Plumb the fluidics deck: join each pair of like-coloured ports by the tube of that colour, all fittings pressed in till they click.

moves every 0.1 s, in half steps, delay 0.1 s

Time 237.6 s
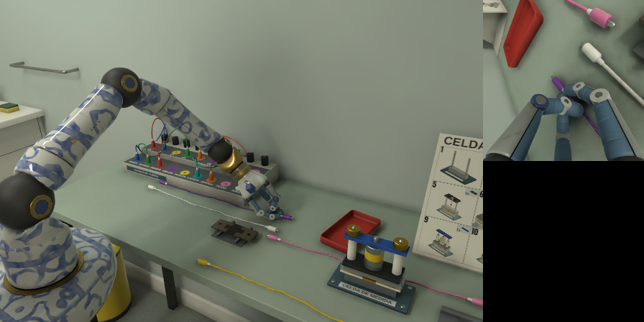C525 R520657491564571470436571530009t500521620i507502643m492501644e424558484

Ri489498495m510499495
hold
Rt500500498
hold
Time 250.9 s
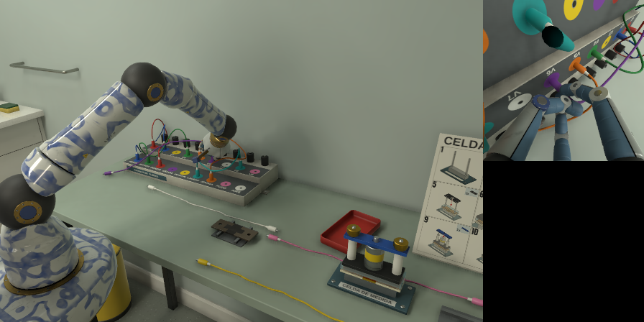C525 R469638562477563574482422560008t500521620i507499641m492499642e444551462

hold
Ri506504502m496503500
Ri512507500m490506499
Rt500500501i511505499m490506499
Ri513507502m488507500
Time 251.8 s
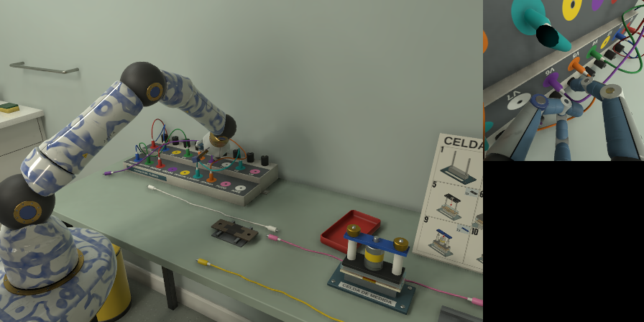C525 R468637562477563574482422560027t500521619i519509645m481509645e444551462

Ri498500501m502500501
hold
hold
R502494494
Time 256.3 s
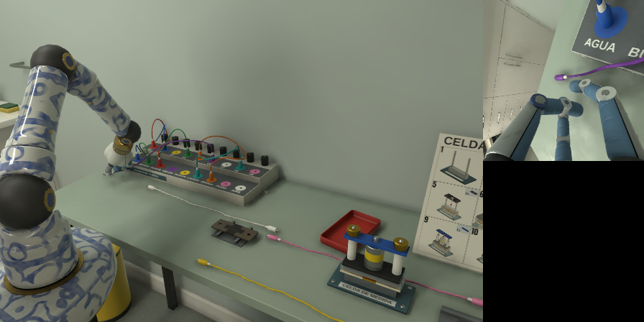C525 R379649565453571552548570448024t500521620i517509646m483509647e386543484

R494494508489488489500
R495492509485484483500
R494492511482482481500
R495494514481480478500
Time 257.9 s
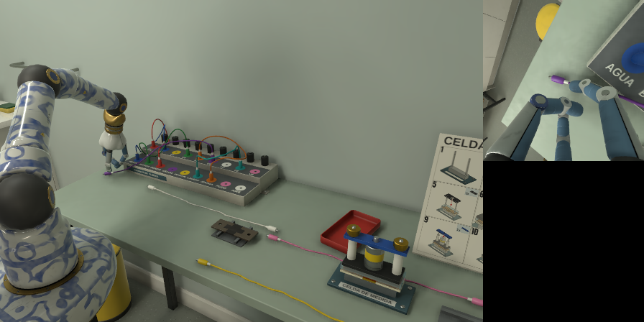C525 R376650571472595515583531454024t500521620i517509646m483509647e371555492

R494528505500508500500
R496526502502506501500
R498516493507500508500
R495506486509494515500
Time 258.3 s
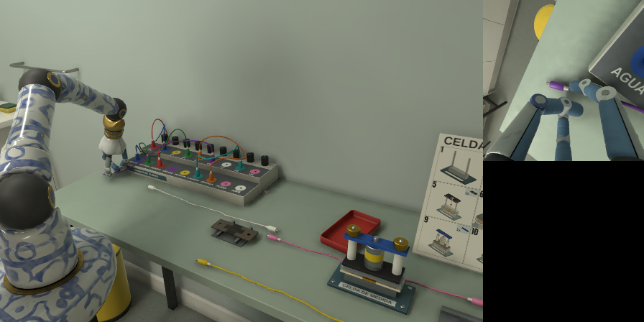C525 R375655572472595517581532451024t500521620i517509646m483509647e372557492

R491500478511490521500
R489500474515488527500
R493498477513488525500
R495498484510490520500e531494499
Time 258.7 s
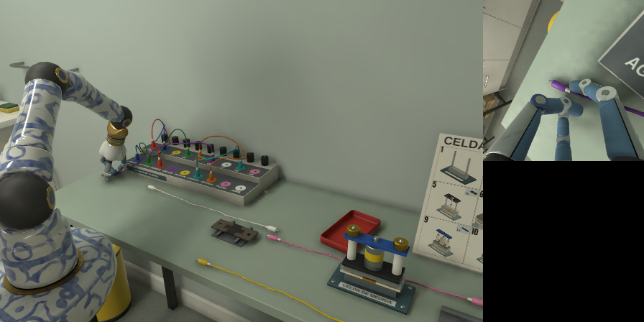C525 R373655567456587523577550460024t500521620i517509646m483509647e380552491

R497498490508490516500
R501500498506492515500
R506500502507490518500
R505500504507488520500
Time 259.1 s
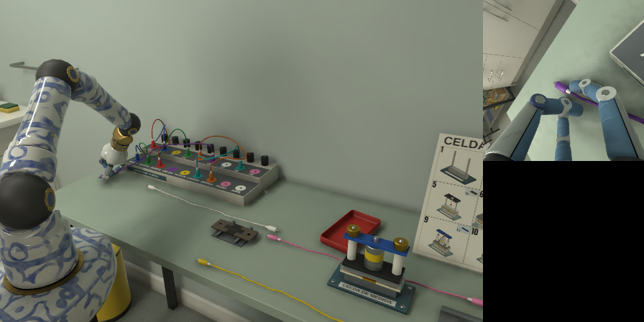C525 R372655566444579525573561469024t500521620i517509646m483509647e386554492

R505500504505488519500
R503500502505492514500
R502500501504496508500
hold
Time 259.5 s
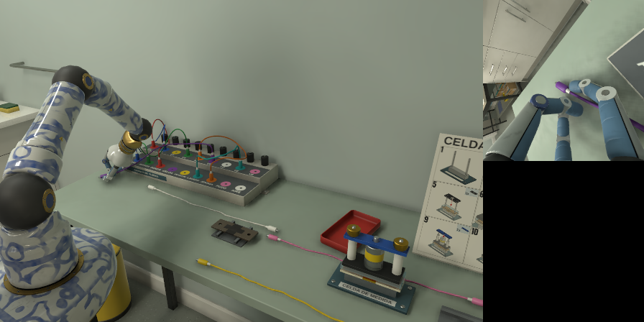C525 R372655567434571523567570477024t500521620i517509646m483509647e392557494

hold
hold
hold
hold
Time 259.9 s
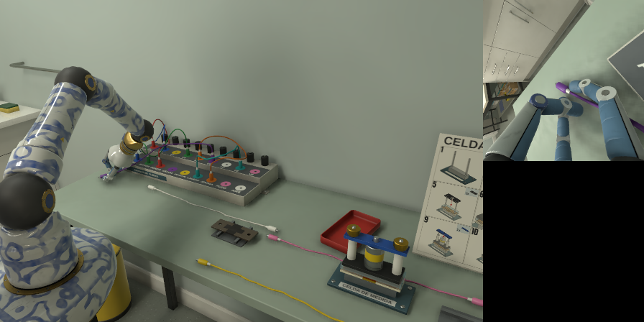C525 R372655567433570524567571477024t500521620i517509646m483509647e392558494

hold
hold
R500500500498498499500
R502498501498494493500
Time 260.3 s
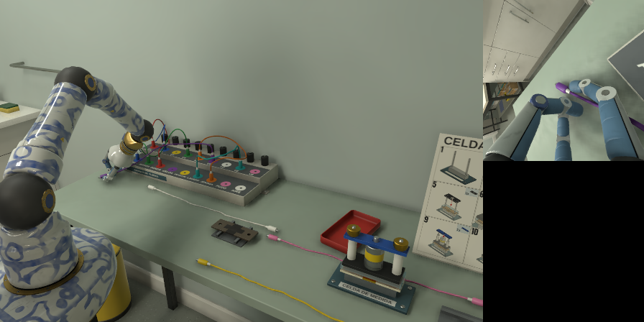C525 R372655567433571523567571477024t500521620i517509646m483509647e392558494

R502498501497488485500
R500498503494482478500
R501498506492478474500
R502498504494480475500
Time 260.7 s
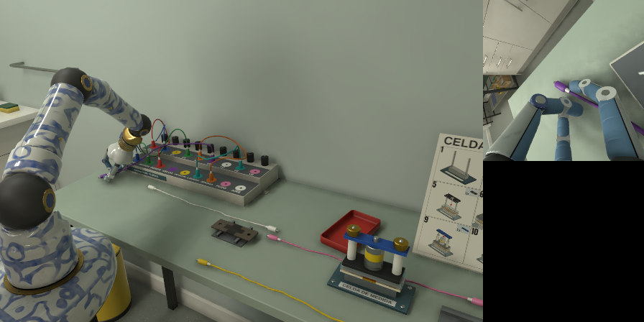C525 R373655567440579514577562483024t500521620i517509646m483509647e387559495

R500498503496484479500
R499498502499492489500
hold
hold
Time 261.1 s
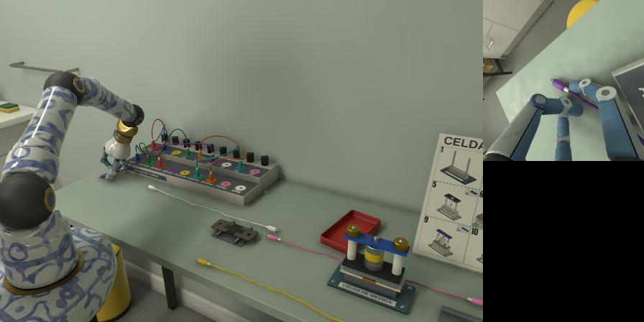C525 R373655568449586507585551489024t500521620i517509646m483509647e384561496

hold
R502502501499498502500
R502502504500496503500
R502502504
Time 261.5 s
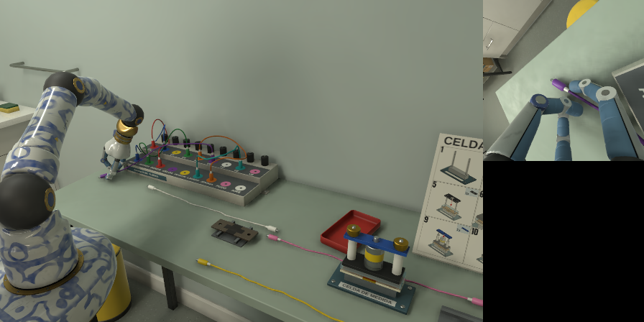C525 R373655568448585506585552489024t500521620i517509646m483509647e385562496

hold
hold
hold
Ri491495500m509495500
Ri479488487m521488487
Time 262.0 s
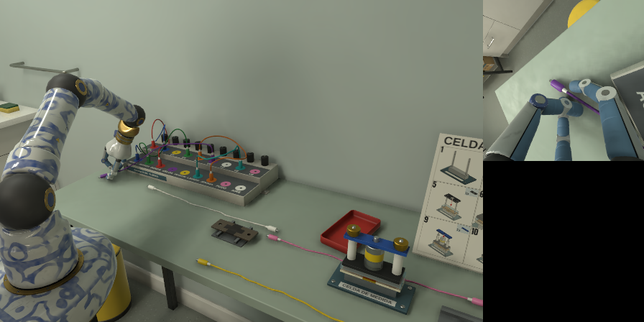C525 R374655568448585506585552490023t500521620i517509646m483509647e385562496

Ri479488487m521488487
Ri480489485m520489485
Ri479493484m522494484
Ri477497484m523498484
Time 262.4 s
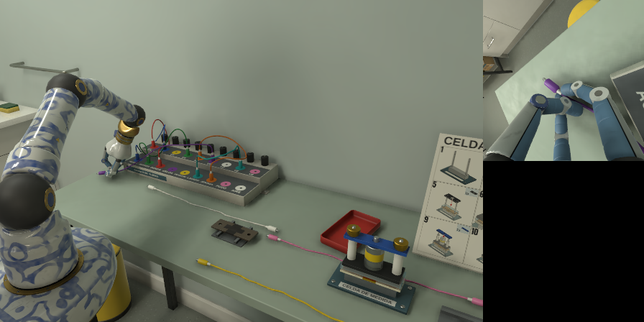C525 R374655568448585506585552490009t500521620i508498641m492497641e385562496

Rt500500499
Rt500500498m523500485
hold
hold
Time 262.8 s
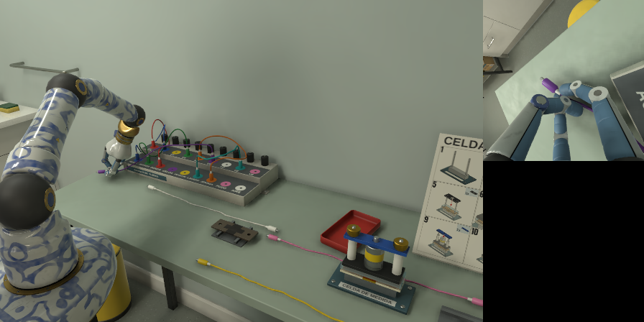C525 R374655568448585506585552490008t500521618i507498641m493497640e385562496

hold
hold
Rt500500502i513507502m486508504
Ri510506499m487507502
Rt500501499i511505499m487506501
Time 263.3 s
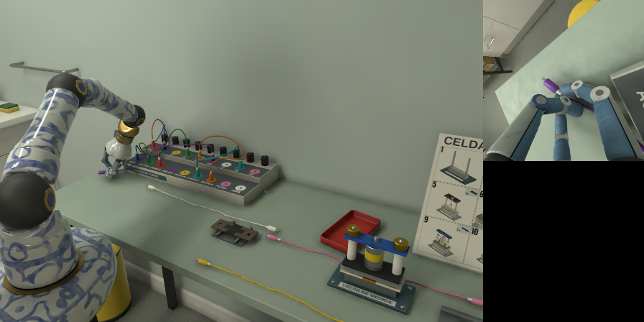C525 R374655568448585506585552490016t500521620i513502641m486502642e385562496

Ri510507503m489507503
Ri503505506m498506504
R500500500t500500499i496505504m502503503
Ri490504503
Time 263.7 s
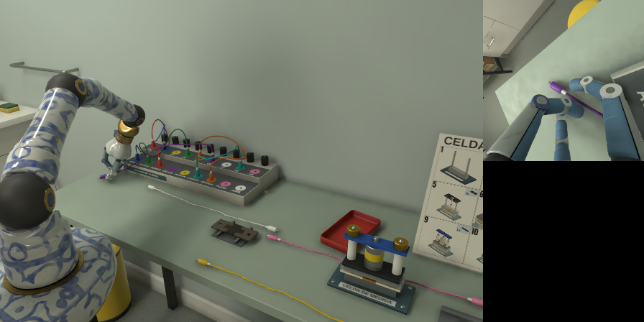C525 R374655568448585506585552490028t500522617i519508645m479509646e385562496

Rt500499501i495502502m503499500
Ri500500502m502500501
Rt500500502i503499501m502501501
hold
Rt500500501
R500498500500498503500
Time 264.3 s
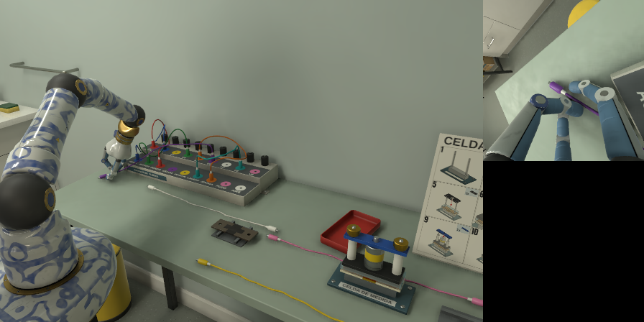C525 R374655568448585506585552490024t500521619i516510647m483509647e385562496

R500496497500492503500
R498494496499488504500
hold
hold
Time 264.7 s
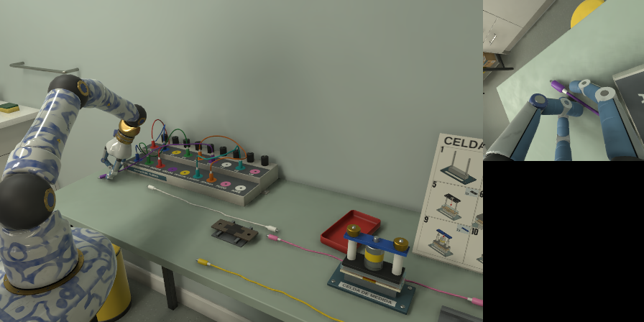C525 R373654568446584503584555495024t500521620i516510647m483509647e386563497

hold
Ri492495500m509496500
Ri479488487m521489487
Ri479488487m521488487
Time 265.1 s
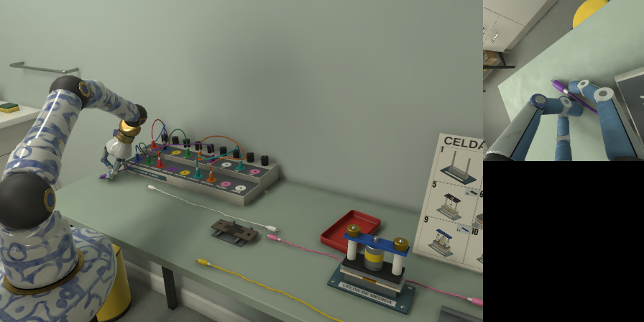C525 R373654568445584503584555495012t500521619i509505645m491505645e386563497

Ri480488485m520489485
Ri479492484m522493484
Ri478496484m522497484
Rm522499486
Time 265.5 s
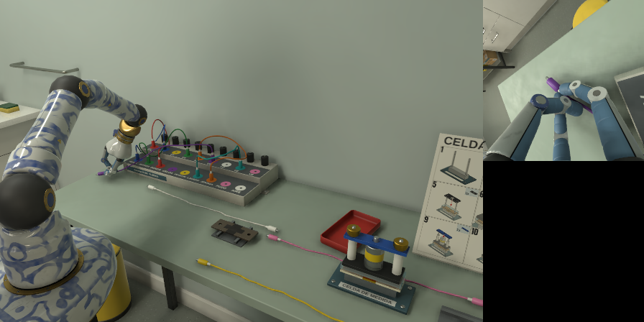C525 R373654568445584503584555495008t500521620i507497641m493497641e386563497

Ri478499486m521500486
hold
hold
R501492498
R504484498
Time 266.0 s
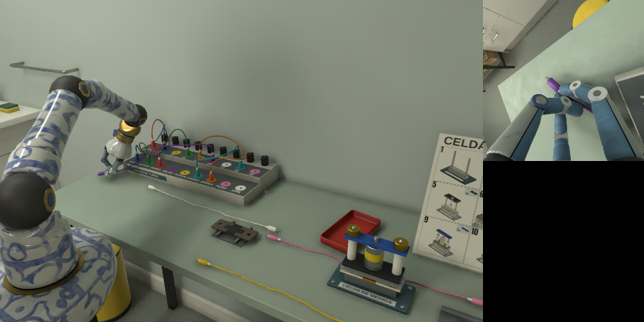C525 R373654568445584503584555495008t500521620i507498641m493498641e386563497

R507466498501498496500
R510448500500496490500
R511426499500492477500
R517410498500488464500
